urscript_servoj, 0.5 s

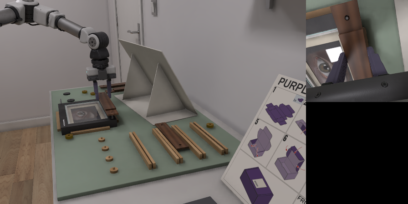R joints -37 100 107 110 86 70 41, 689 -123 75, 0 -1 -100, 93 -38 0, 39. Torso joints 685. Base. Camera 61 -1201 456, 60 73 -32, 76 -65 -4
servoj([-0.6465, 1.7451, 1.8752, 1.9204, 1.4989, 1.2203, 0.7236])
rq_move(164)
set_torso([0.685])
set_base([0.000, 0.000, 0.0000])

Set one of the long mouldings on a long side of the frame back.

servoj([-0.6398, 1.7245, 1.8993, 1.9126, 1.5241, 1.2035, 0.7196])
rq_move(187)
set_base([0.000, 0.000, -0.0001])
